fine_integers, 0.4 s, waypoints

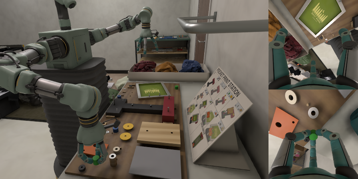R 406 -566 71, 0 0 -100, 11 -99 0, 19, tips 0 -16 146, 15 8 147, -17 9 147. L 479 243 301, 0 0 -100, 0 -100 0, 142, tips 0 82 147, 71 -41 147, -71 -41 147. Base. Camera 656 -984 521, -21 90 -39, 98 20 -6
40582,-56602,7079,-31356,-1734,-23,1867,0,-1622,14613,1481,797,14657,-1671,896,14655,47853,24277,30070,-31407,-3,34,14210,0,8201,14657,7110,-4105,14653,-7108,-4106,14653,0,0,0

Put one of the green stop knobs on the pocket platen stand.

39761,-49703,12341,-30542,-7277,-47,419,0,-415,14046,-312,-100,13689,50,-32,13746,47832,24293,30082,-31425,-5,7,14210,0,8201,14656,7109,-4105,14653,-7108,-4106,14653,-11,5,3
